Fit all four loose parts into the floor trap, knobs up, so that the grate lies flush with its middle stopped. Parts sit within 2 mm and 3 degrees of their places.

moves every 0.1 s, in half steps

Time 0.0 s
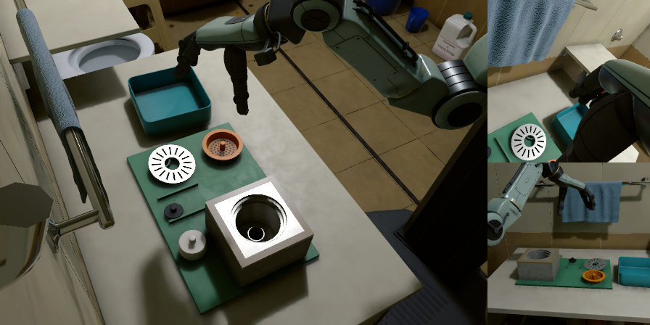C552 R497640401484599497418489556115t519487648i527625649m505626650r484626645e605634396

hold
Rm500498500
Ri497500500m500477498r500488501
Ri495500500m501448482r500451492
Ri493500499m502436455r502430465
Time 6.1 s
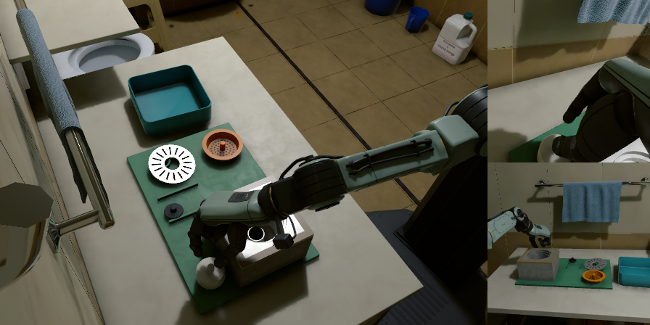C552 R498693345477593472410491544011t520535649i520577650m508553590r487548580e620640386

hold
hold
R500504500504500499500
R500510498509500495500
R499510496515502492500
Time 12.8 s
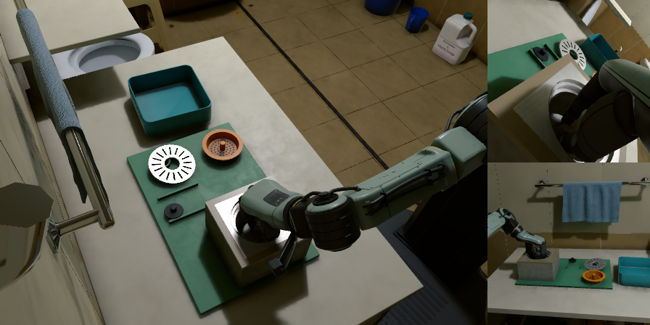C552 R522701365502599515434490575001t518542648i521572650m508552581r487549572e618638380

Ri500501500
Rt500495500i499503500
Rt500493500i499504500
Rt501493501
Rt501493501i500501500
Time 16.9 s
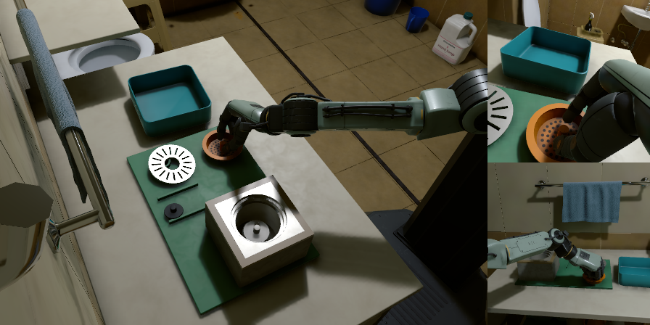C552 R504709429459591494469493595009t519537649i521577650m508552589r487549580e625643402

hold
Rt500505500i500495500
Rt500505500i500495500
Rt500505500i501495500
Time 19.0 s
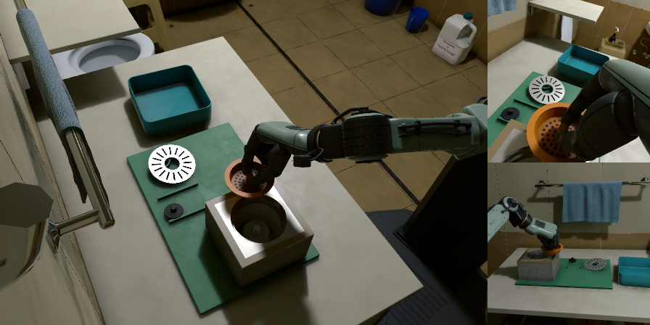C552 R519679380461591486451493587000t519543649i521571651m508552581r487550571e638646395

R523506420
R516516444498496500500
R508520469
R504514486
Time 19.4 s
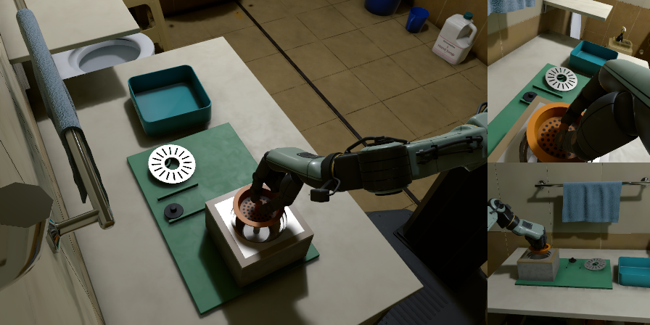C552 R523682367462591484449493586000t519543649i521571651m508552581r487550571e639646393

hold
hold
hold
R502514498502500500500
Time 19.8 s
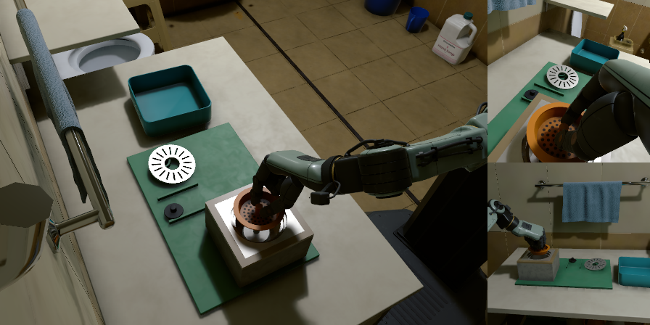C552 R523682367462591484448494585000t519543649i521571651m508552581r487550571e639646393

R503530496504500503500
R503538496
R502542498502500502500
R502534500
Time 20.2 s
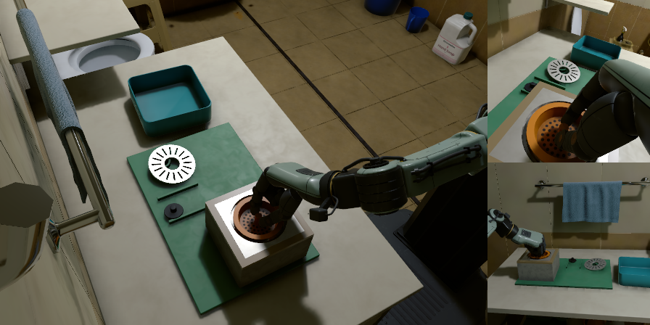C552 R523691366460591486449491585000t519543649i521571651m508552581r487550571e639646393

R502522500
R500516500
R500514500
R500508500
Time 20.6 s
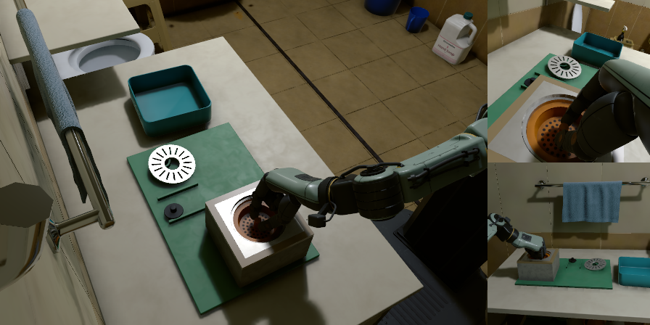C552 R523694366460590486449491585000t519543649i521571651m508552581r487550571e640646393

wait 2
Rt500503499i500497499
Rt499500500i500499500
Rt500499500i500501500
Rt500499500
Rt500499500i500501500
Rt500499500i500501500
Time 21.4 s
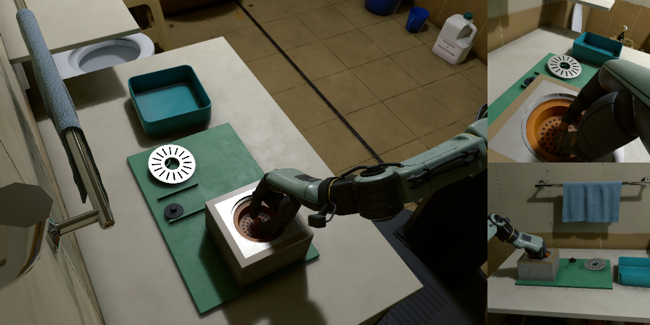C552 R523695366460591486449491585002t519541649i521573651m508552581r487550571e640646393

Rt500495500i499505500m500500501
Rt500494500i499506500m500500503r500499504
Ri499504500m500501504r500499506
Rm500501504r500499506
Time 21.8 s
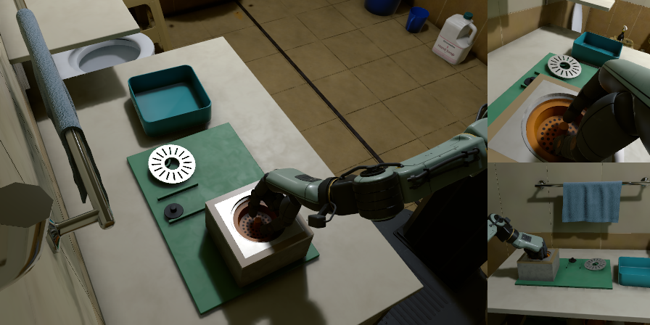C552 R523695366460591486449491585011t519535649i520578651m508553584r487549576e640646393

Rm499501504r500500504
Ri500499499
Rm500500503r500500502
hold
R500494500
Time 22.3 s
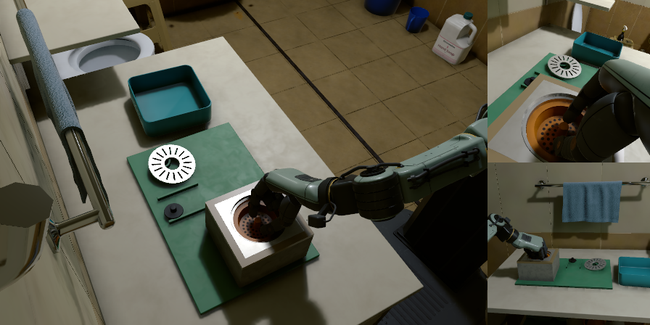C552 R523695366460591486449491585011t519535649i521577650m508553588r487549580e640646393

R500484500m500499501
R500474500
R500464500
R500462500
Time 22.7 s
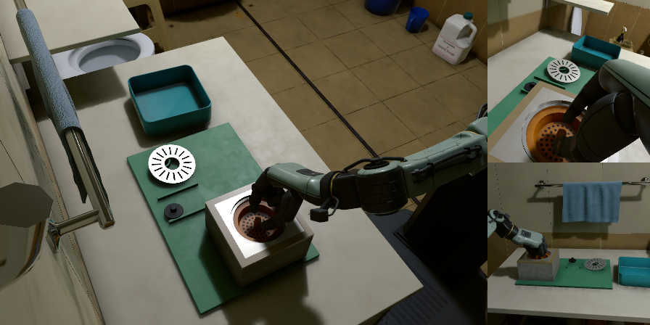C552 R523690366460591486449491585011t519535649i521577650m508552589r487549580e640646393

R500470500
R500482500
R498492500
hold
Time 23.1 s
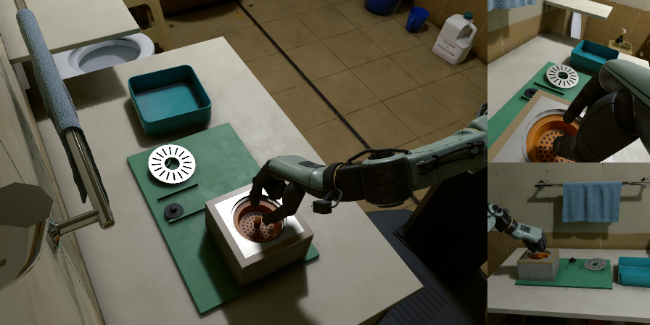C552 R523685366460591485449491585010t519535649i521577650m508552589r487549580e639646393

R500500500
hold
Rt500499500i499503501
Rt500489502i499514503
Rt500472502i499527502
Rt501464500i499539498
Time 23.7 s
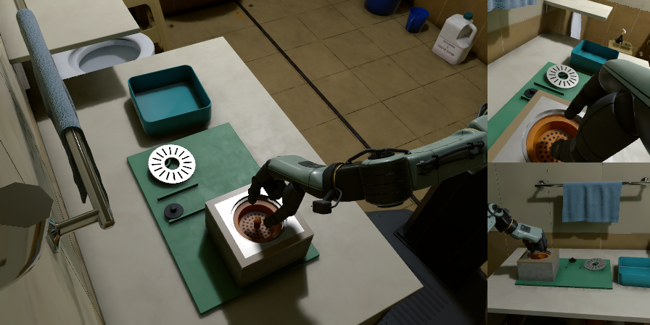C552 R523685366460591486449491585029t519524651i520591653m508552589r487549580e639646393

Rt501466498i500531497
Rt500477496i500521496
hold
hold
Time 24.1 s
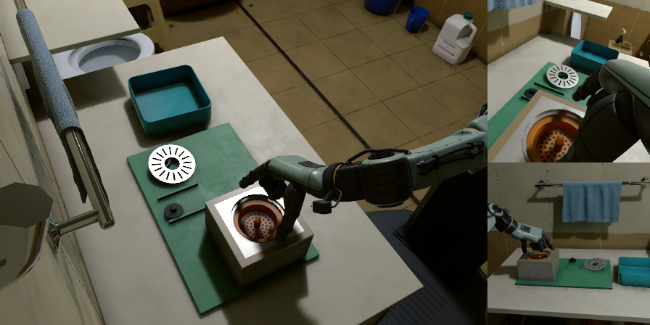C552 R523685366460591486449491585080t520489648i519625649m508552589r487549580e639646393

Rt500498500
hold
hold
R490500511t500509501i500497501
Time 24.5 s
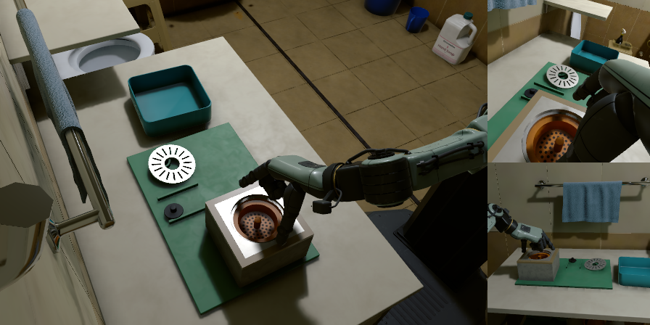C552 R523685366460591486449491585083t519487647i519625648m508552589r487549580e639646393

R479500523502498500500t500512501i500493502
R462500539502492500500t500514501i500490502
R448500556500486500500t500512500i500490501
R438502568500478500500t500511500i500490500
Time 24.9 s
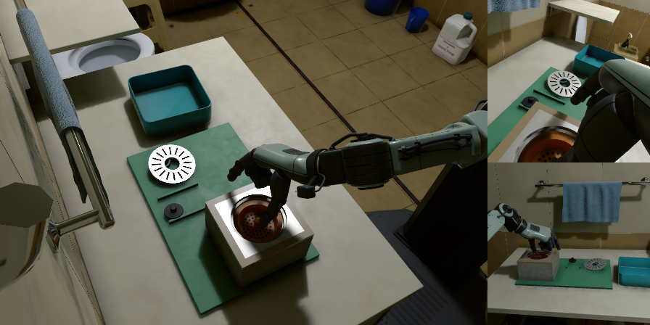C552 R515685374461591484444491582062t520502649i519614651m508552589r487549580e637645394

R434506574500470500500t500509498i500491499
R433510576502468500500t500510492i500491499
R431512576502468500500t501511484i500491494
R431518576502466500500t502510482i501490489
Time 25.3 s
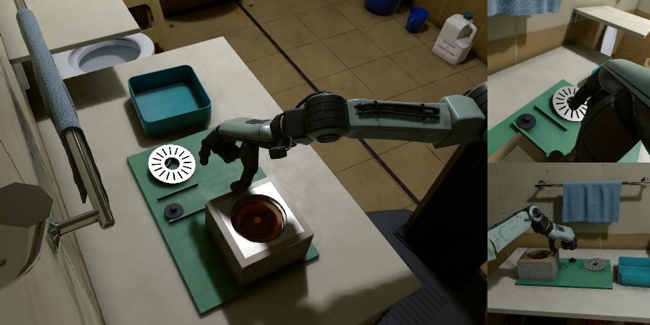C552 R500687390468591476425491566041t520517641i519601649m508552589r487549580e629644398

R434526574502468502500t502506488i502490485
R440536569502470502500t501506495i502491486
R445544563502470502500t500504499i501493494
R455554550500476502500t500504499i499500502m500500499r500500499
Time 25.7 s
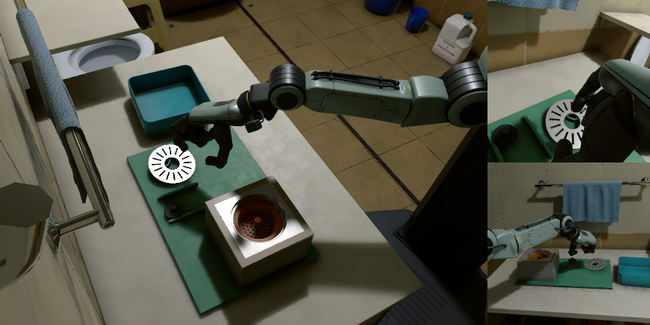C552 R487695405474592469411490545026t522525629i522589632m508552589r487549580e616640405

R469562536500484500500t500497501i500503501m500500501r499500500
R483554520502490500500t500499500i500499497
R493540509t500501500m500500501
R500524502i501496498
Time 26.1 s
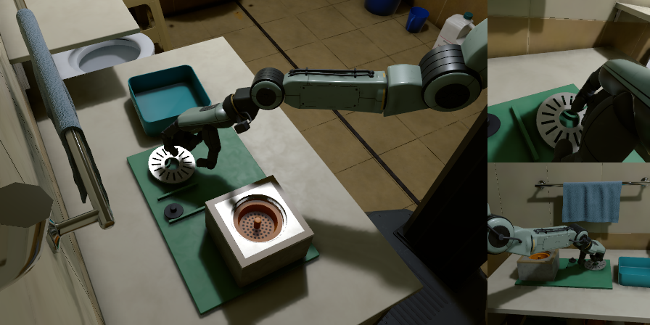C552 R482707410477592467408491537026t522525629i522588631m508552590r486549580e606635409

Rt500501499i500499499r501500500
Rt500502499i500497499m500500498r501500499
Rt500499500i500499500m500501500r501500500
Rt500501500i500498500m500500499r500500499
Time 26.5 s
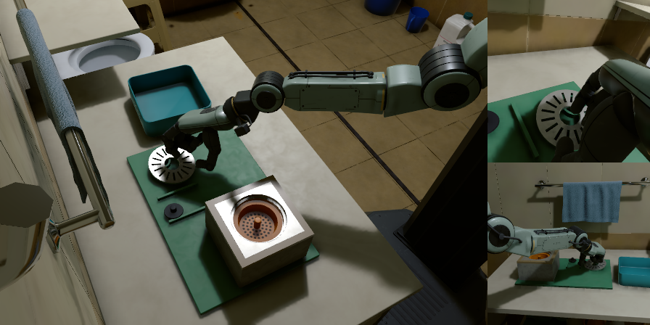C552 R482708410477592468408490538023t522527628i522585630m508553589r487549579e606635409

R498504500502500498500t501500500i500500501m500500501r500500501
R496508499508500497500
R494510497515502494500
R495514495521502491500
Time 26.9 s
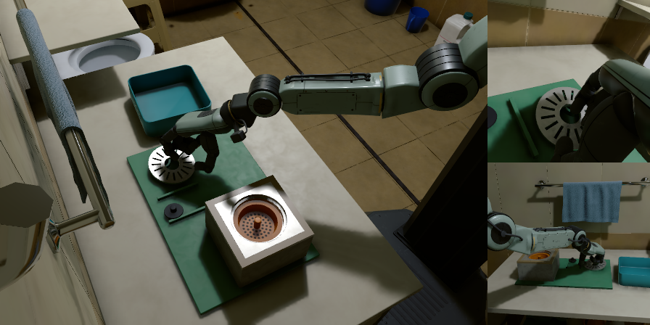C552 R482710411480595476408490538023t523527628i522585631m508552590r487549580e604634408

R497514496523502491500
R497514496521502493500
R498518498515502494500
R500518498
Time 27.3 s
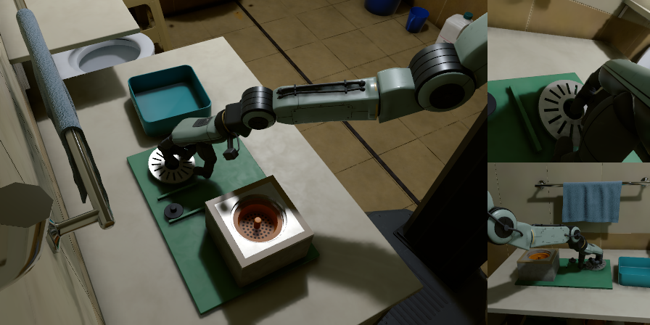C552 R481714410485598489408490537023t523527628i522585631m508552590r487549580e600632405

R500512500
hold
R500500500
hold
Ri500498499
R502502502t500504500i501495499
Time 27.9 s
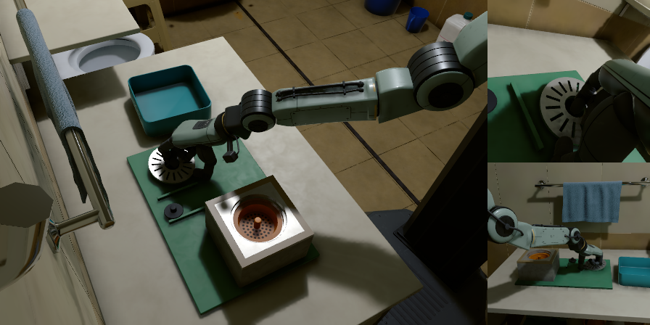C552 R481715410485598489408490537022t523527628i522585631m508552590r487549580e600631405

Ri501495500
R500502502t500504500i501495500
Rt500503500i500501500
Rt500503499i501495498m500500499r500500499
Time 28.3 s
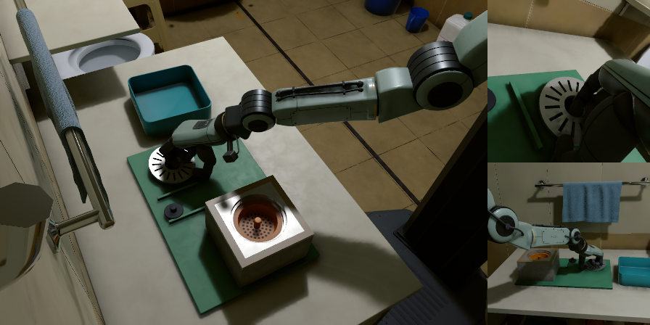C552 R481715411485598489408490537017t523531629i523581630m508552590r487549580e599631405

Rt501511496i502488495m500500496r500500496
R500500500t501517493i503481491
Rm500500496r500500496
Rt501520492i503480491m500500496r500500497
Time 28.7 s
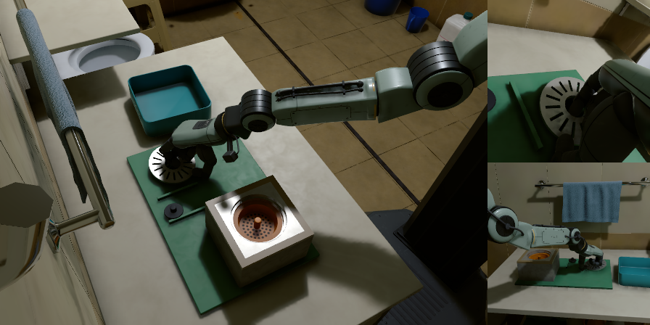C552 R481715411485598489408490537017t522531629i523581630m508552585r487549575e599631405

Rt502520492m500500496r500500497
R502494500m500500496r500500497
R502486500m500500496r500500497
R498472500i504480490m500500496r500501497
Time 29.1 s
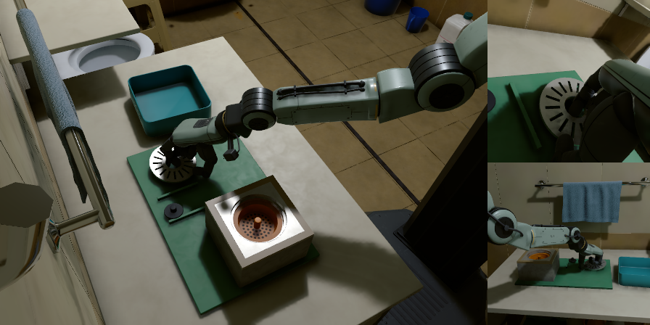C552 R482713411485598489408490537017t523530629i523580631m508552580r487549572e600632405

R498460498m500500496r500501497
R508444489500502500500
R519432478500504500500m500501498r500501498
R535430462498508498500
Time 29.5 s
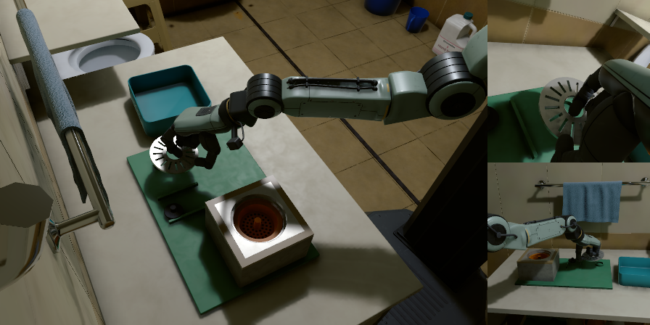C552 R484701407485598489409491540017t522530629i524580631m508553576r487550569e606635404

R550436446497514494500
R557446435497518494500r499501499
R562454430495520493500
R564462428495520491500
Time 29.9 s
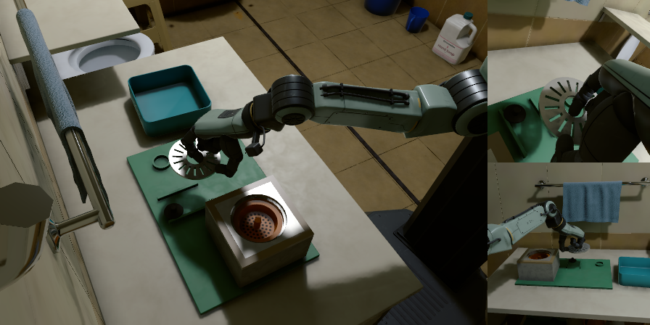C552 R498689393487598487415496553017t522530629i524580631m508553576r486551568e617640398

R564468428495518491500
R566472426495518491500
R569478424497520492500
R569482422497520492500
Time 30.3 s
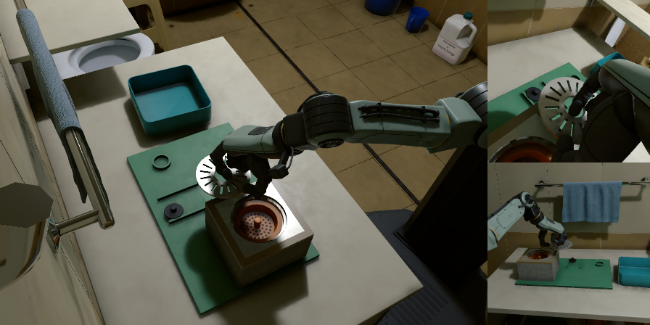C552 R513683377490599486424502565017t522530629i524580631m508553576r486551568e625642393

R569488422495518491500
R564496428495514493500
R559506435497510494500
R543514453499506496500
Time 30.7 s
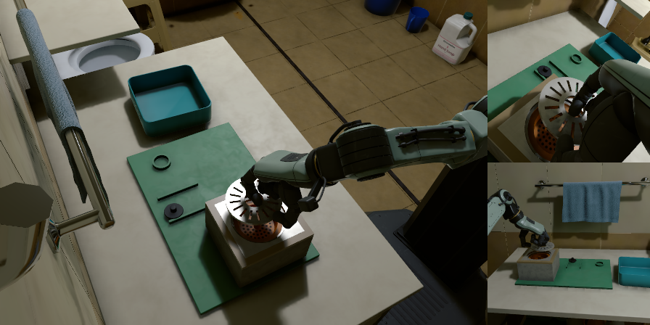C552 R526683362493599484431506572017t522530629i524580631m508553576r486551568e630643390

R524518471
R512516487
hold
R500500500
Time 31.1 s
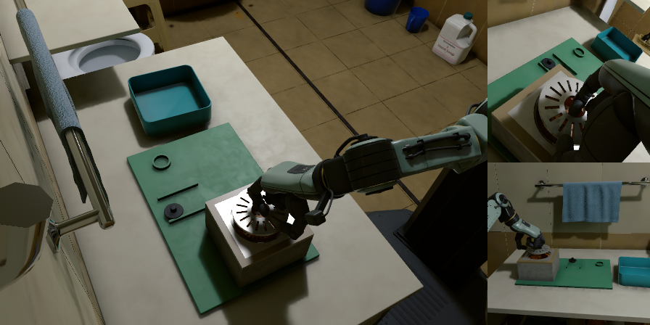C552 R529686359493599484431507573017t522530629i524580631m508553576r486551568e631644389

hold
hold
R500510500
R498524500
R498528502
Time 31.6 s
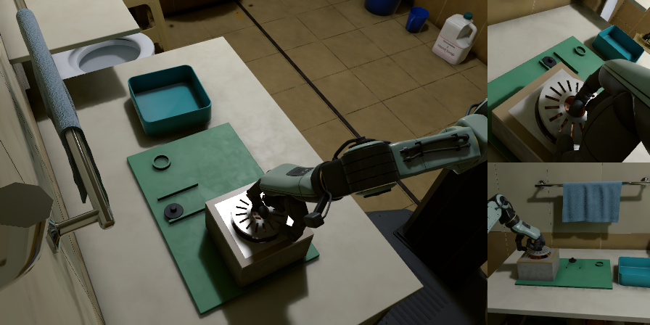C552 R528689359493599484431507572017t522530629i524580631m508553576r486551568e631644389

R500524502
R502516500
R502512500
R500506500
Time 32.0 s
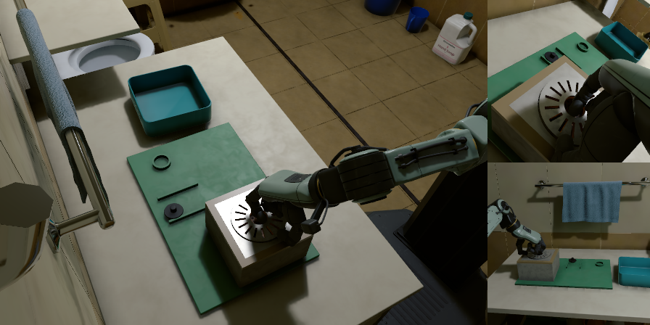C552 R528693360493599484431507572017t522530629i524580631m508553576r486551568e632644390

hold
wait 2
Rt502513495i502488494
Rt500502499i500498499
Rt500499500i500501500
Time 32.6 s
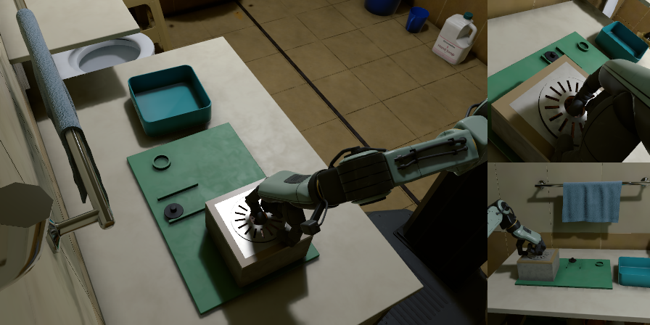C552 R528693360493599484431507572017t523531629i524580631m508553576r486551568e632644390

hold
Rt500498500i500501500
R500500500500502498500t500497500i499504500m500499505r500498504
Rt500499499i499503499m500498508r501497507
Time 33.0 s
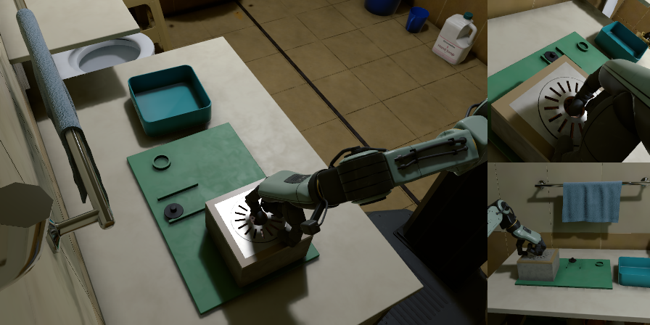C552 R528693360494599484432507573020t522529629i523582631m508553577r486551568e631644389

R500502500500500500500m500499510r501498509
R502496500m500500508r500499507
R502480500r500500505
R496468501m500501503
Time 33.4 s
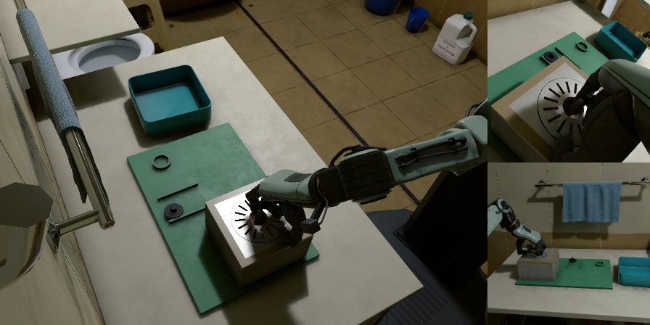C552 R528691360494599484432507573020t522528628i523584630m508552588r486548578e631644389

R483460508500498500500
R465462518498496502500r500500501
R439472530493492505500
R424488540491490507500
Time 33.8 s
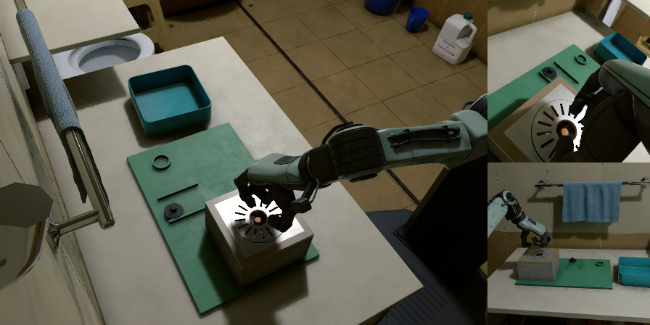C552 R520684363492598482429508570021t522528628i523584630m508553589r487548580e627643389

R415500545491488509500
R411510547490486511500
R411518547488484513500
R413526547488484513500
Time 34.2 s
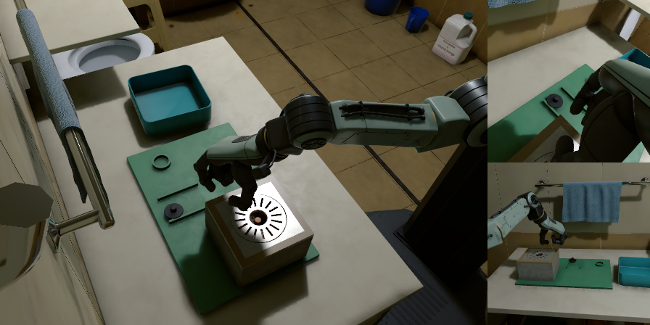C552 R501685373489596473421508561021t522528628i523584630m508553589r487548580e617640393

R415532547488486513500
R417536543488488511500
R428542539490490511500
R443548531495492509500
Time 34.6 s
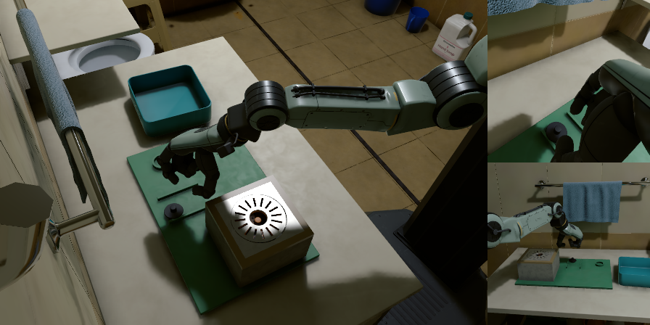C552 R483693382486592464415507552021t522528628i523584630m508553589r487548580e605634397

R467554518497496506500
R487552508
R497544504
R502532498500500502500
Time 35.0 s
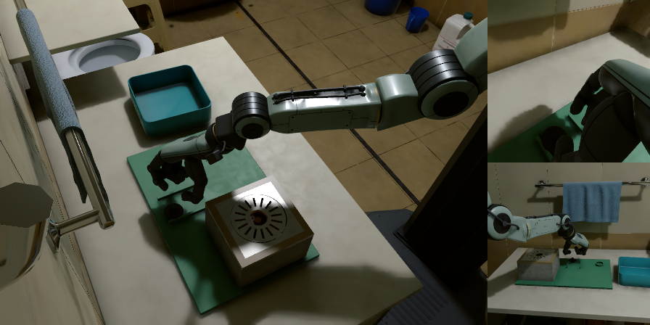C552 R478704385485591462414506550021t522528628i523584630m508553589r487548580e598630399

R502516498
hold
hold
R497504492t500501500i500499500
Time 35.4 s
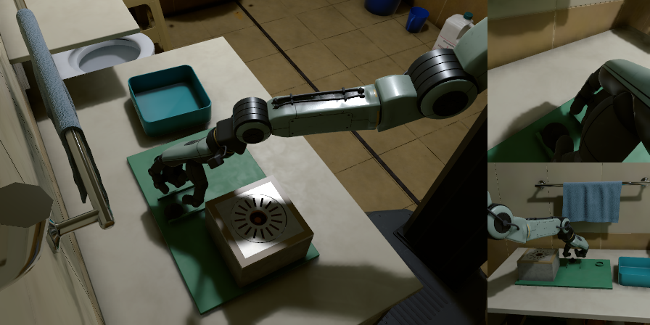C552 R478706385484591462413506550021t522528628i523584630m508553589r487548580e598630399

R494512485t500504500i501495500
R496522485t500505500
R497530490i501495500
R499524494i500496500
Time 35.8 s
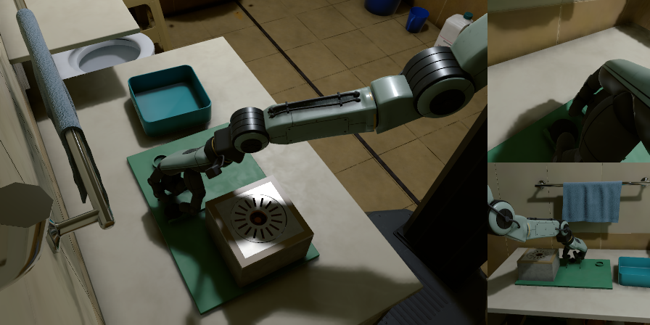C552 R477711382485591462413506550014t522533629i524579630m508553589r487548580e595628397

R500516498t500502500
R502510500t500502500
Rt499500500
Rt500502499i501496499m500500499r500500499
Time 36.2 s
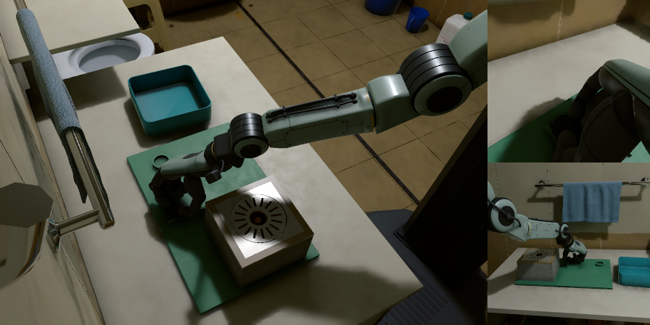C552 R477713381484591462413506550010t522535629i523576630m508553589r487548580e593627397

Rt500500501i500499500m499500500r499500500
Rt500501500i500499500r500500499
R500500500i500499500m500500501r500500501
R500502500t500504500i500496501
